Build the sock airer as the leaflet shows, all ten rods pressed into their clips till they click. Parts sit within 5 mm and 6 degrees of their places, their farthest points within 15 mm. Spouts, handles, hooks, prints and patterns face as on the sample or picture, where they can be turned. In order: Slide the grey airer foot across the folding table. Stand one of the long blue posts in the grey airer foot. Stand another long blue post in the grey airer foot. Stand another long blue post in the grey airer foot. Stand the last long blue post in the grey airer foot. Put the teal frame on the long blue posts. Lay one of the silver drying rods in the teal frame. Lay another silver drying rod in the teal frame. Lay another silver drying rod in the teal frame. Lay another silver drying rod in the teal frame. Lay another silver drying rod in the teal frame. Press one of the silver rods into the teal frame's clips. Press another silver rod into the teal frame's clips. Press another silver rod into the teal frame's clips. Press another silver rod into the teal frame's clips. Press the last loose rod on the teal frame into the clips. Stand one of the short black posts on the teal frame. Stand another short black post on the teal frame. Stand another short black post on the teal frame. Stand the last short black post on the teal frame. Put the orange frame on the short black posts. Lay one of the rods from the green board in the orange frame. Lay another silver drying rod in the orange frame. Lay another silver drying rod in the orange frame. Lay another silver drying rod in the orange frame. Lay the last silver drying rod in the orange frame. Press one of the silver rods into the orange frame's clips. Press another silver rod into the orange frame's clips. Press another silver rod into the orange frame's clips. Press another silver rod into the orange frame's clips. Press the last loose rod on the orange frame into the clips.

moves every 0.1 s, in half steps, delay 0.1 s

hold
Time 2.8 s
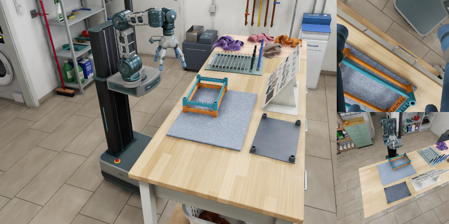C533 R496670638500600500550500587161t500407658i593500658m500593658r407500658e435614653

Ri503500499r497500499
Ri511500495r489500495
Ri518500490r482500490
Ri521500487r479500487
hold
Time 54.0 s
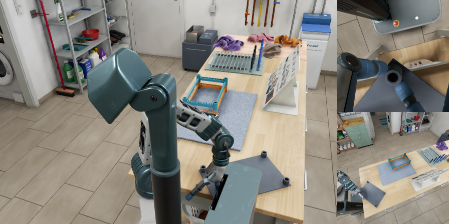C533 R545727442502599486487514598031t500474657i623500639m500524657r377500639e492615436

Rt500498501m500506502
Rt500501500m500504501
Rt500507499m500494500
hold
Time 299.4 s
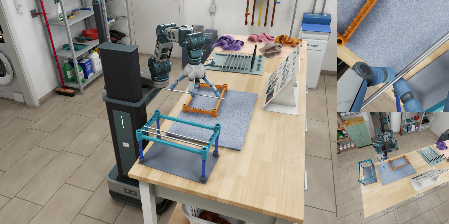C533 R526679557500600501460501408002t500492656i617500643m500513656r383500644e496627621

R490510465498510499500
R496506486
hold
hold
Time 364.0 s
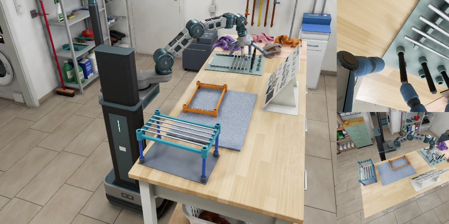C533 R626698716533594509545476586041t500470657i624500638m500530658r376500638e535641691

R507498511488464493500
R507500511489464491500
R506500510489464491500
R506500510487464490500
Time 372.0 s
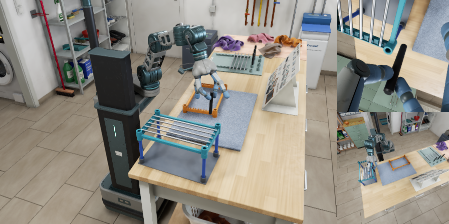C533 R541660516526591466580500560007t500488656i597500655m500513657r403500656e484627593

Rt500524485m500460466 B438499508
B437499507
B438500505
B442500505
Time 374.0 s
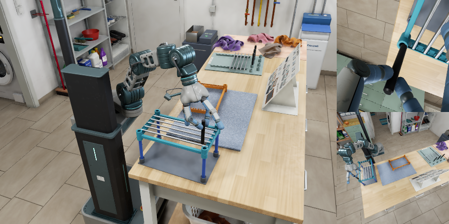C533 R530662471527591468578498563007t500488656i597500655m500513657r403500656e470631542

R504524489
R505526496
R504526500
R500528500
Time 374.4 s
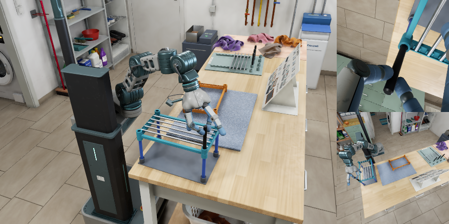C533 R531667469528591469578498563007t500488656i597500655m500513657r403500656e470631543

R498534499
R500536500502500501500
R501536498
R501532498
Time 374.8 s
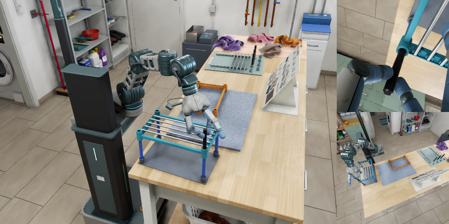C533 R531671469529590468578497563007t500488656i597500655m500513656r403500656e469629545

R501530498
Rt500526482m500462469
R501528498
R501516498
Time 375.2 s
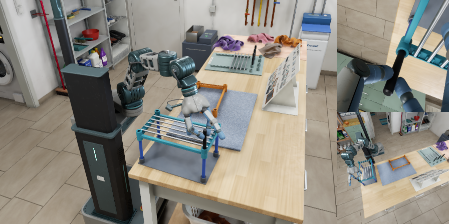C533 R531671469530590467578497563006t500488656i597500655m500513656r403500656e469628546

R501504498
R501502498
hold
hold
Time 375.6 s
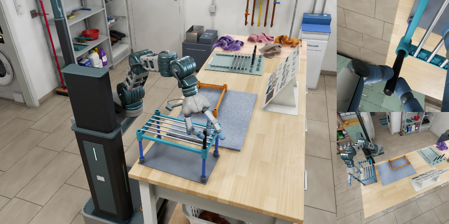C533 R531671469529591469578497563007t500488656i597500655m500513656r403500656e470629545

R502500501t500519488m500469479
R502498501t500507496m500489494
R500496500t500499500m500501500
R499492502t500497500m500503500
R492478509t500496500m500504500
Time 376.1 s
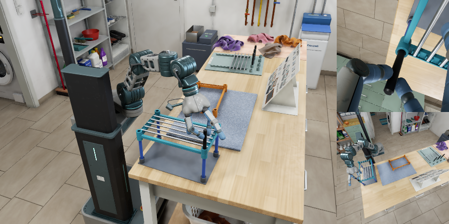C533 R531671469528591469578497563012t500485656i597500655m500516657r403500656e470630544

R485462519t500485500i512500494m500514499r487500493
R481458529500498500500t500486501i515500492m500513500r482500489
R485464538499494502500i518500489r482500488
R500478557499490502500t500497501i516500489r486500490
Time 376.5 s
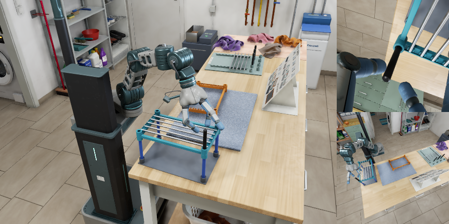C533 R528663475529591469577498564039t500471657i611500648m500528657r388500647e467626548

R514492580499488502500i512500491r489500492
R528506596499484502500i507500494
R534516602499482502500r496500496
R533520604502482501500i502500498e487480564
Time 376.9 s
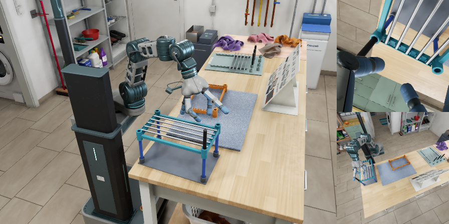C533 R534663493531591471569499572040t500471657i623500639m500530657r377500639e466620564

R531520603502482501500e484484556
R532518601500482500500e487488555
R536518606500482500500e491492552
R536520606502482501500
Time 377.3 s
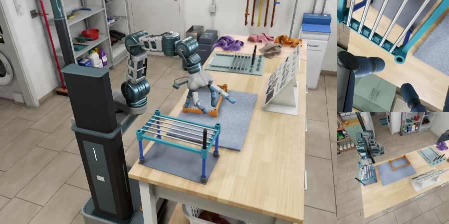C533 R542667515535591476559499581040t500471657i624500639m500530657r376500638e463618576

R534520602502482501500
R534520602502480501500
R535518605500480500500
R535518605501482498500
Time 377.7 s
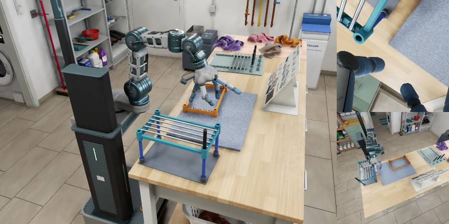C533 R550672537538591481547499588040t500471657i624500638m500530657r376500638e462617585

R535520605501482498500
R536520603502482501500
R536518603502482501500
R536520603502480501500
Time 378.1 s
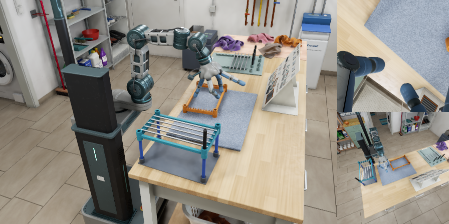C533 R558676559540591487536498593040t500471657i624500638m500530657r376500638e464617592

R534520602501480498500
R534518602501482498500
R535518605503482499500e521502519
R535520605502482501500e526502519
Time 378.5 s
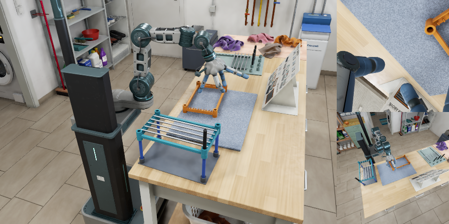C533 R566680581542591493523497597040t500471657i624500638m500530657r376500638e468617597

R534520602500480500500
R536518603501480498500
R535518605501482498500
R536520603500482500500
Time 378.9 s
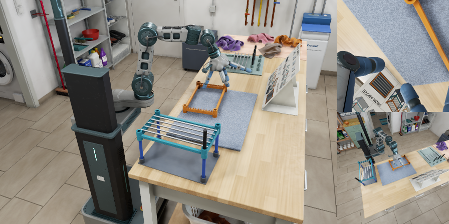C533 R574684602542591499509497600040t500471657i624500638m500530657r376500638e475618603

R536518603500482500500
R536520603500482500500
R534520602501482498500
R535520605501482498500
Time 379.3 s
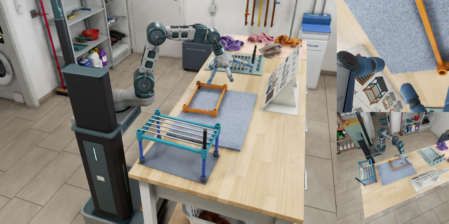C533 R582688624542591504496497600040t500471657i624500638m500530657r376500638e484621611

R535518605499482497500
R536518603498482499500
R534518602498482499500
R534520602498482499500
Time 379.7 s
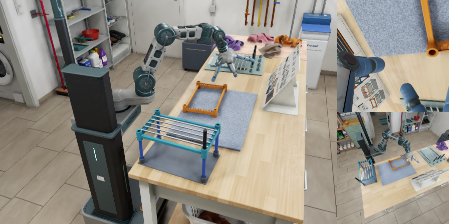C533 R590692646541591509483498599040t500471657i624500638m500530657r376500638e494626621

R536520603499482497500
R534518602499482497500
R533516595499482497500
R525514577499486497500
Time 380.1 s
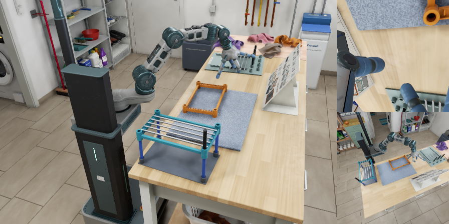C533 R598696667540591513470500595040t500471657i624500638m500530657r376500638e504636633

R519512555501492498500
R511504529501496498500
hold
hold
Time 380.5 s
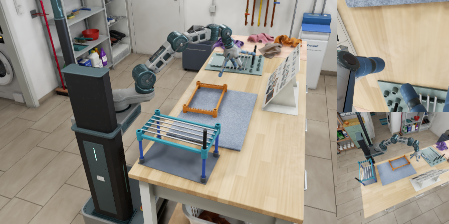C533 R601697674540591514466500594040t500471657i624500638m500530657r376500638e508641638

hold
hold
B502500500
B510500500
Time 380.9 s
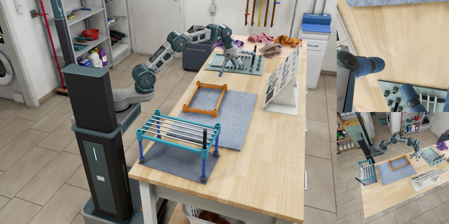C533 R601697674540590515466500594040t500471657i624500638m500530657r376500638e508641638

B521500498
B532500496
B542500495
B550500494
